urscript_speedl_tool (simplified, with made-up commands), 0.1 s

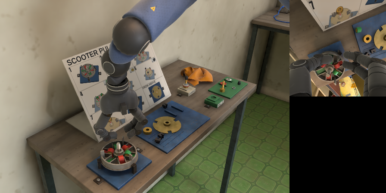R -71 568 712, 1 100 9, 92 -4 38, 26, tips 0 -25 158, 15 24 160, -15 24 160. Base. Camera 642, 0 51 86, 100 -1 0

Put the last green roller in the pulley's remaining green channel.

speedl(in_tool([0.064, 0.066, 0.024, 0.14, 0.52, -0.36]), a=5)
rq_move(216)
set_thumb([0.000, 0.030, 0.000])
set_index([0.000, -0.056, 0.000])
set_middle([0.000, -0.058, 0.000])
set_base([0.000, 0.000, 0.00])
